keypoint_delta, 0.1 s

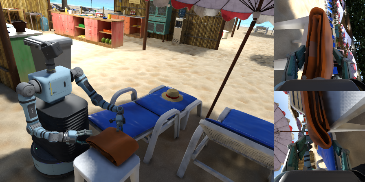R -283 909 986, 89 29 35, -28 96 -8, 79. L -71 912 1054, 4 25 -97, -17 -95 -25, 83. Camera 1473, 3 46 89, 100 -7 0

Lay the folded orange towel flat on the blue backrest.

R502496501498503500502495501 L500499500498505501499492496
